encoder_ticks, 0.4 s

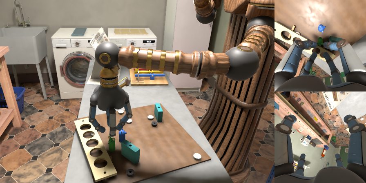R joints -50 115 59 88 -90 -96 -133, 773 -204 615, 57 3 -82, -1 100 3, 195, tips 0 -110 179, 109 0 179, 0 109 179, -109 0 179. L joints 47 85 -85 69 83 -93 21, 818 428 118, 0 0 -100, -100 2 0, 40, tips 0 29 179, 30 0 179, 0 -30 179, -29 0 178. Torso joints 307. Base. Camera 897 1077 611, -23 -85 -46, -97 25 3
1474,3359,2718,3054,1029,956,530,195,0,-110,179,109,0,179,0,109,179,-109,0,179,2584,3015,1082,2833,2998,992,2283,40,0,29,179,30,0,179,0,-30,179,-29,0,178,307,0,0,2048

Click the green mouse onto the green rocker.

1474,3359,2718,3054,1029,956,530,195,0,-110,179,109,0,179,0,109,179,-109,0,179,2584,3010,1079,2834,2989,998,2282,40,0,29,179,29,0,179,0,-30,179,-29,0,178,307,0,0,2048
